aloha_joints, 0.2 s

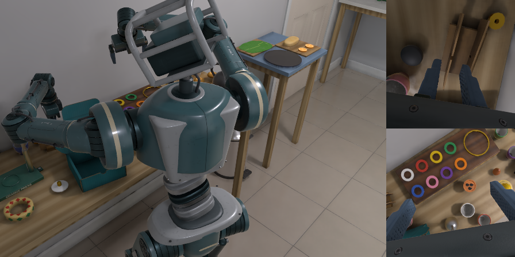R joints 113 8 -88 83 -98 98 -106, 517 5 375, 48 -14 -86, -5 -99 13, 110. L joints 74 43 -75 69 78 -89 119, 559 325 100, -1 1 -100, 100 9 -1, 28. Torso joints 408. Base. Camera -726 375 980, 71 -38 -59, -45 -89 4
[1.284, 0.756, -1.318, 1.198, 1.359, -1.560, 2.078, 0.26, 1.979, 0.138, -1.532, 1.456, -1.711, 1.717, -1.848, 1.00, 0.408, 0.000, 0.000, 0.000]

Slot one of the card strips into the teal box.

[1.250, 0.741, -1.321, 1.172, 1.344, -1.521, 2.067, 0.26, 1.979, 0.138, -1.532, 1.457, -1.711, 1.717, -1.848, 1.00, 0.408, 0.000, 0.000, 0.000]
